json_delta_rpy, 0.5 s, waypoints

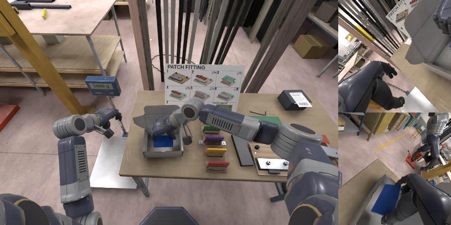R 441 29 943, 9 0 -100, -5 100 0, 60, tips 17 -5 125, 15 95 126, 6 45 63, -10 43 56, -22 41 51. L 488 250 977, 14 0 -99, -94 31 -13, 59, tips 15 -10 124, 24 -84 126, 6 -84 125, -10 -40 66, -21 -39 60. Base. Head 0 52. Camera 109 0 1560, 61 0 -79, 0 -100 0

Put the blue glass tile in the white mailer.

{"right": {"position": {"x": 1.2, "y": 0.4, "z": -59.1}, "rotation": {"roll": 0.4, "pitch": 0.1, "yaw": -0.9}, "grip": 0.46, "thumb": {"thumb_x": -1.0, "thumb_y": 17.0, "thumb_z": 2.0}, "index": {"index_x": 1.3, "index_y": -18.1, "index_z": 1.0}, "middle": {"middle_x": 0.0, "middle_y": 0.0, "middle_z": -0.1}, "ring": {"ring_x": -0.1, "ring_y": 0.3, "ring_z": -0.2}, "little": {"little_x": 0.7, "little_y": -0.8, "little_z": 0.7}}, "left": {"position": {"x": 0.1, "y": 0.2, "z": -0.1}, "thumb": {"thumb_x": 0.1, "thumb_y": 0.3, "thumb_z": 0.0}, "index": {"index_x": 0.1, "index_y": 0.5, "index_z": 0.0}, "middle": {"middle_x": 0.0, "middle_y": -0.2, "middle_z": 0.0}, "ring": {"ring_x": -0.1, "ring_y": -0.1, "ring_z": -0.3}, "little": {"little_x": 0.5, "little_y": 0.0, "little_z": -0.7}}, "base": {"forward": 0.0, "left": -0.1, "turn_left": 0.0}}
